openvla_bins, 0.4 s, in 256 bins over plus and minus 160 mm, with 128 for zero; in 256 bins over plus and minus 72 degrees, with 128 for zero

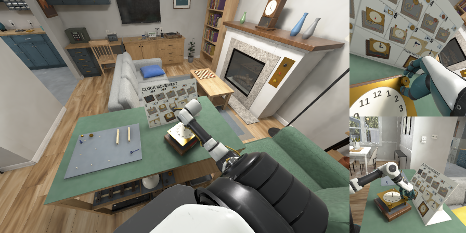R 83 15 818, 1 70 72, -1 -72 70, 30, tips 15 24 125, 24 69 126, 6 69 126, -10 40 62, -21 39 57. Base. Head -35 46. Camera 698, 0 -69 -72

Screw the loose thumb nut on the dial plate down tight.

128 129 127 129 79 76 80 128 128 128 128 128 128 128 128 128 128 128 129 128 128 128 128 128 128 128 128
